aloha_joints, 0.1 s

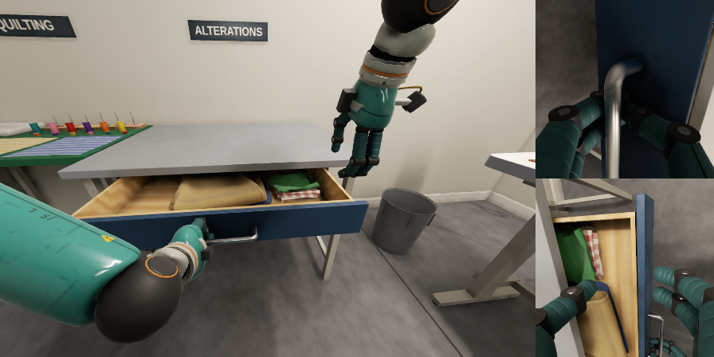R joints 129 63 -125 118 72 -46 -92, 511 -192 857, 35 0 -94, -94 0 -35, 55, tips 0 -37 145, 12 36 146, -12 36 146. L joints 77 38 -107 104 -9 -81 -57, 505 106 677, 85 0 -53, 53 -1 85, 0, tips 0 0 142, 12 -5 146, -12 -4 146. Torso joints 429. Base. Head -6 29. Camera 192 -9 991, 87 -9 -48, -10 -100 0
[1.349, 0.660, -1.874, 1.818, -0.149, -1.422, -0.988, 0.00, 0.000, 0.000, 0.142, 0.012, -0.005, 0.146, -0.012, -0.004, 0.146, 2.256, 1.106, -2.188, 2.061, 1.253, -0.805, -1.607, 0.44, 0.000, -0.037, 0.145, 0.012, 0.036, 0.146, -0.012, 0.036, 0.146, 0.429, 0.000, 0.000, 0.000, -0.098, 0.499]

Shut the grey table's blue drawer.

[1.379, 0.653, -1.845, 1.701, -0.115, -1.305, -1.004, 0.00, 0.000, 0.002, 0.143, 0.012, -0.001, 0.145, -0.012, 0.000, 0.145, 2.255, 1.104, -2.188, 2.055, 1.257, -0.803, -1.612, 0.44, 0.000, -0.037, 0.146, 0.012, 0.036, 0.146, -0.012, 0.036, 0.146, 0.429, 0.000, 0.000, 0.000, -0.099, 0.499]
